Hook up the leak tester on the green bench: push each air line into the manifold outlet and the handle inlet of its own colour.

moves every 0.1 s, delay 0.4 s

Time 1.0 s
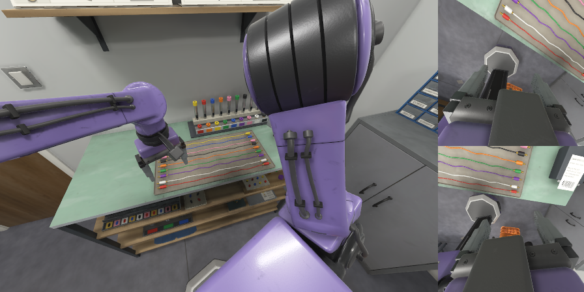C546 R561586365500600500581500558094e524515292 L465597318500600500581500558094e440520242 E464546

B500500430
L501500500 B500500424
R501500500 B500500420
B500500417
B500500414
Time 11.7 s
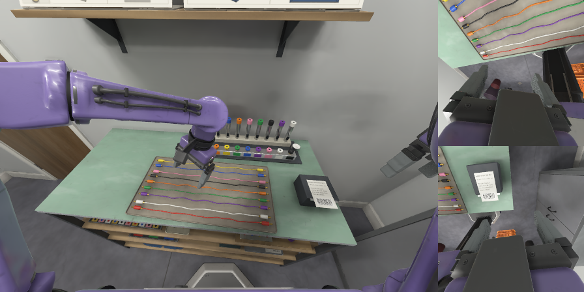C546 R627586307500600500600500500094e554514269 L476604316463592485573519434094e433520279 E500546

L458505495492520509500
L458505495492520509500
L458505495492520510500e478506497
L459505495492520510500e476507497
L459505495492520510500e475509497
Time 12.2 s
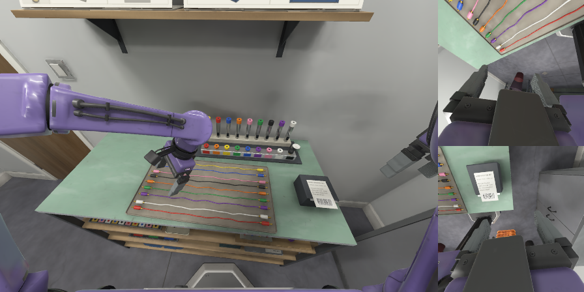C546 R627586307500600500600500500094e554514269 L459606314448585488551519416094e426521279 E500546

L459507496492519510500e475509496
L460509496492520510500e474511496
L462514496492520510500e474514498
L464519496492519509500e475518501
L470527497493515508500e479521507
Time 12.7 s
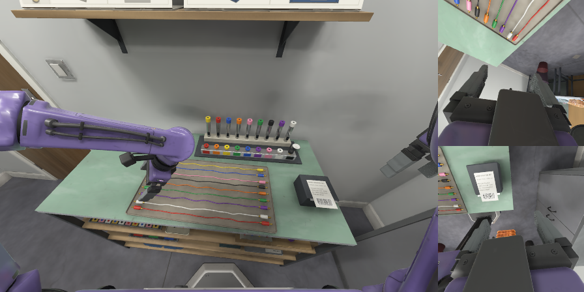C546 R627586307500600500600500500094e554514269 L442608312435576495522513403094e416524277 E500546

L477533498495511506500
L486534499
L493530499499503501500
L498519499
L500509499
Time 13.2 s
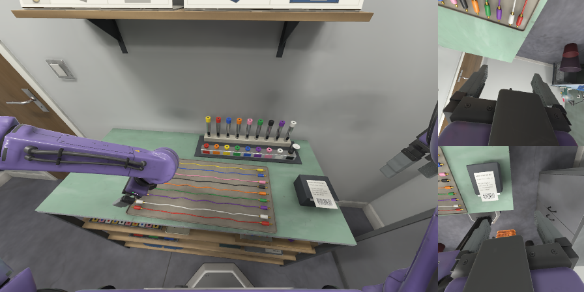C546 R627586307500600500600500500094e554514269 L426615310425566507493503400094e405530277 E500546

hold
hold
hold
hold
R499501500
